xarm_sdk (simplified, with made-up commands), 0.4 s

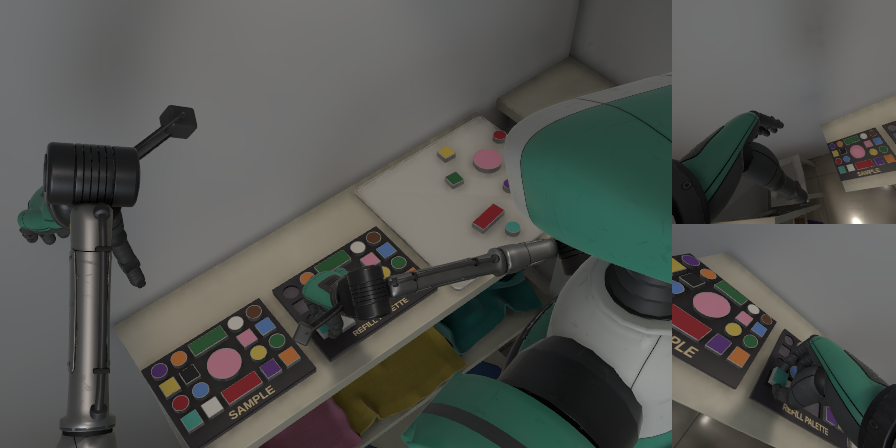R 458 3 44, 1 0 -100, 98 -20 1, 11, tips 15 29 124, 15 67 125, 6 45 63, -10 42 56, -22 41 51. L 499 262 469, 0 0 -100, -100 0 0, 96, tips 15 12 123, 21 -106 124, 4 -106 125, -13 -107 122, -28 -104 102. Base. Camera -58 442 1096, 47 -44 -77, -74 -67 -7
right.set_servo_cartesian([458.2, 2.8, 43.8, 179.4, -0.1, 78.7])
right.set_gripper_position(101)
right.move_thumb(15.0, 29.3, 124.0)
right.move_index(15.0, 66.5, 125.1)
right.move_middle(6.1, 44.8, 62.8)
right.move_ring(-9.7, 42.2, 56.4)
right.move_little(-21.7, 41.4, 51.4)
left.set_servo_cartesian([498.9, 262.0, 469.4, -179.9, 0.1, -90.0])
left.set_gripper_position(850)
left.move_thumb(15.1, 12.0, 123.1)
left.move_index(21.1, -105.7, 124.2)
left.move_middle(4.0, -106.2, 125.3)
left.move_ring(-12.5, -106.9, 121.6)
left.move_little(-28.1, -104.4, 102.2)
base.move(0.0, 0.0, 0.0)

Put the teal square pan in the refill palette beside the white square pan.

right.set_servo_cartesian([458.7, 3.0, 38.8, 179.3, 0.0, 78.5])
right.set_gripper_position(0)
right.move_thumb(16.0, 39.0, 121.7)
right.move_index(16.3, 57.1, 122.8)
right.move_ring(-9.9, 41.6, 56.6)
right.move_little(-21.4, 41.4, 51.4)
left.set_servo_cartesian([498.6, 261.6, 469.3, -179.9, 0.1, -90.0])
base.move(0.1, 0.0, 0.0)
